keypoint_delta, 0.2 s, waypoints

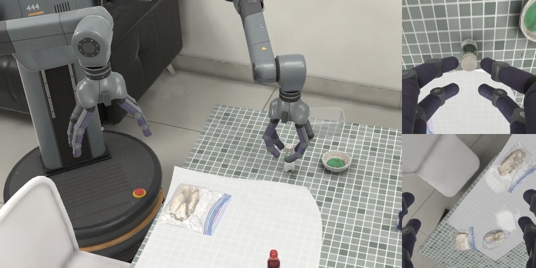R -281 966 1279, 0 100 0, 93 0 37, 151, tips 22 -87 176, 22 87 176, -22 87 176, -22 -87 176. L 174 1228 1513, -3 100 -7, 92 0 -38, 30, tips 22 25 175, 22 -24 176, -22 -24 176, -22 24 176. Camera 1325, -4 61 79, 100 6 0

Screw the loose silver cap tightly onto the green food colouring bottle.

R500500500 L504499499505501515507501484t500500500i500500500m500501500r500499500
